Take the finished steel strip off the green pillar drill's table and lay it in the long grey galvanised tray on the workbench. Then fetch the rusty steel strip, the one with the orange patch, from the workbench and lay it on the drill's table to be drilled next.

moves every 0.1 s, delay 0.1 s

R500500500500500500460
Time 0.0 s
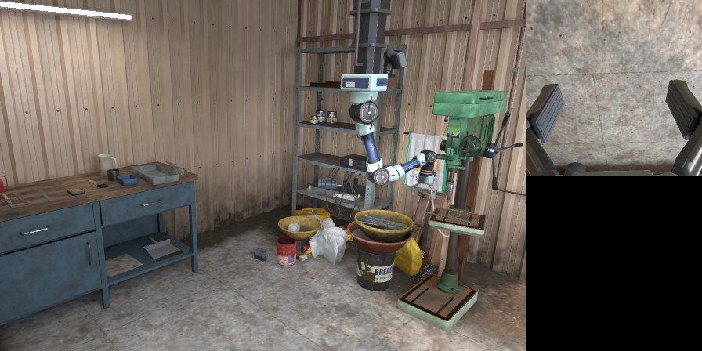C515 R729664767500600500568500427096e657628751

R499503496500497500460
R498508491500493500460
R496514484500489500460
R494517480500485500467
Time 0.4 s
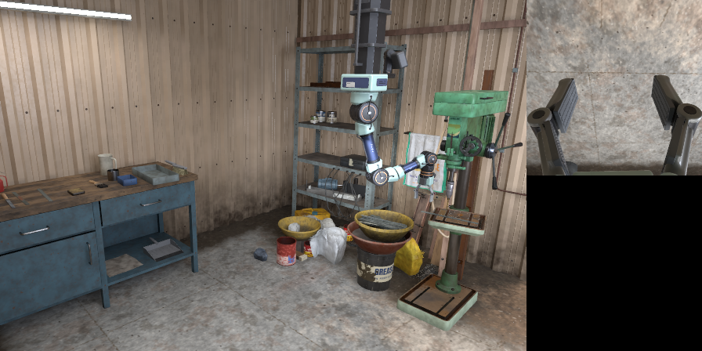C515 R728666764500600500573500432066e656629750

R493519476500482500500
R494518475500481500500
R494518475500481500500
R494517475499481499500
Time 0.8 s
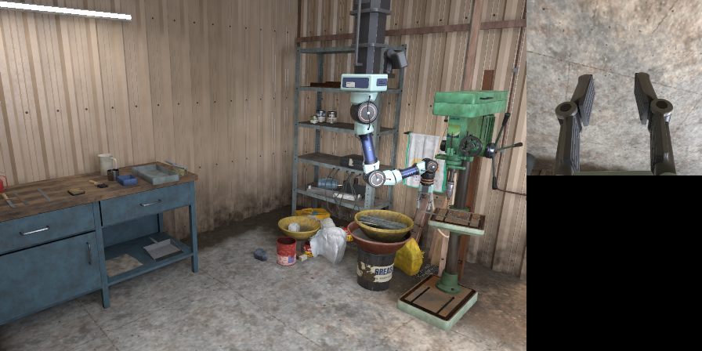C515 R725674753499600501589501454040e651630747

R493517475499481499500
R493517475500481500500
R494517476500482500500
R494517476499482500500
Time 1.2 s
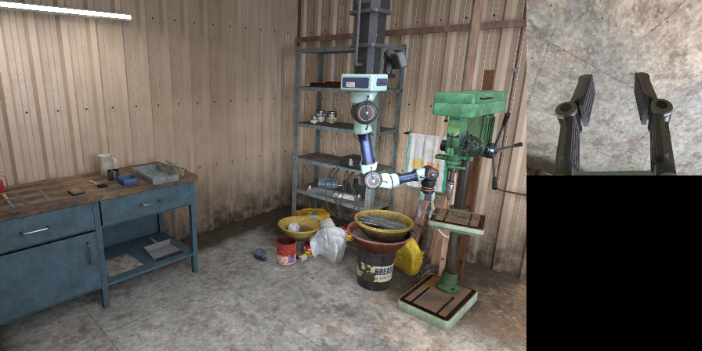C515 R723682742500600501598501482040e647631744

R494517475499481500500
R494518475499481499500
R494516477500482499500
R494516478500483500500
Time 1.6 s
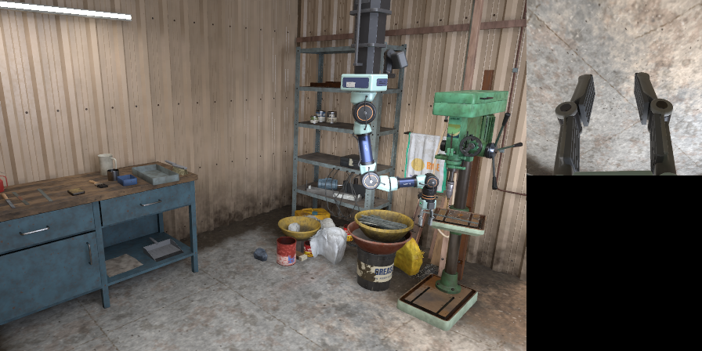C515 R720690731500600500600500510040e645632743

R496513482499486500500
R497509487499490500500
R498505493499494500500
R500501497
